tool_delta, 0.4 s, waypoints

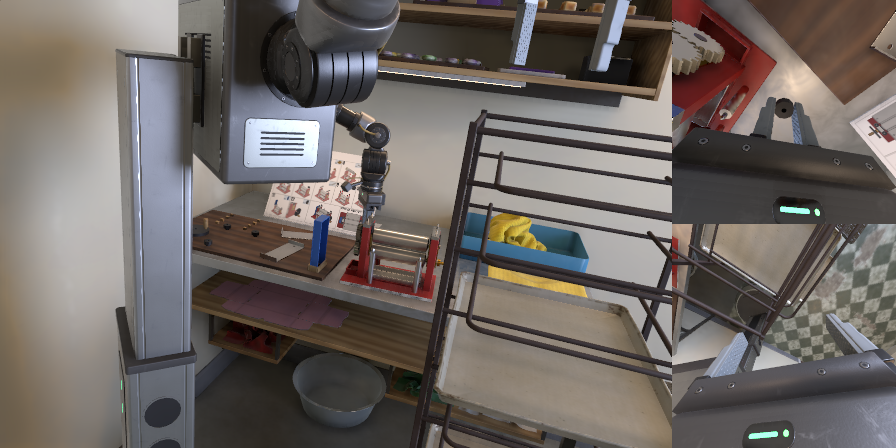R 268 -27 637, 0 100 0, 45 0 -89, 110. L 145 489 1456, 1 100 1, -18 0 98, 24. Base. Camera 1423, 3 32 95, 99 -10 0

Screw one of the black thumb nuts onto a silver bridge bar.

R500500500 L415408409500501468476 B500500500
